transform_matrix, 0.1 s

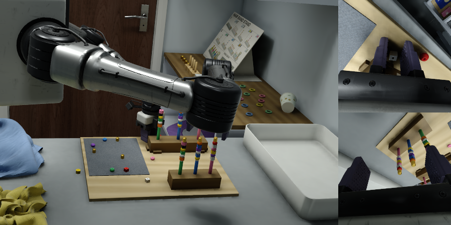R 491 -199 247, 0 0 -100, -70 71 0, 94. L 488 200 25, 0 0 -100, 94 34 0, 23. Base. Camera -179 -1295 831, 41 82 -39, 91 -40 11
right matrix: -0.711 -0.703 0.005 0.491 -0.703 0.711 -0.001 -0.199 -0.002 -0.004 -1.000 0.247; gripper: 0.094
left matrix: -0.340 0.940 -0.002 0.488 0.940 0.340 0.004 0.200 0.004 -0.001 -1.000 0.025; gripper: 0.023
base: 0.000 0.000 0.000

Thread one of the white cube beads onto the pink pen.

left matrix: -0.340 0.940 -0.002 0.488 0.940 0.340 0.003 0.200 0.004 -0.001 -1.000 0.025; gripper: 0.008
